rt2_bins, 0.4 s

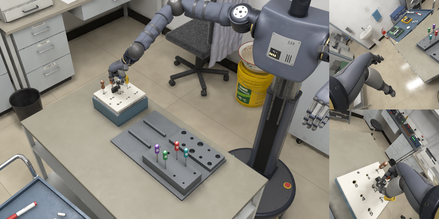R 460 -654 1030, -1 0 -100, 38 -93 0, 13, tips 15 27 124, 15 65 126, 7 44 64, -10 43 56, -22 41 51. L 458 255 1341, 0 0 -100, -98 19 0, 96, tips 15 12 123, 21 -106 124, 4 -106 125, -13 -107 122, -28 -104 102. Base. Camera 1413 362 2143, -58 -44 -69, -60 80 0

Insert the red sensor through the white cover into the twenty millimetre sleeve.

0 128 128 137 128 128 128 217 128 128 128 128 128 128 127 128 133 128 128 131 128 128 129 128 128 128 128 128 128 0 128 128 128 128 128 128 128 128 128 128 128 128 128 128 128 128 128 128
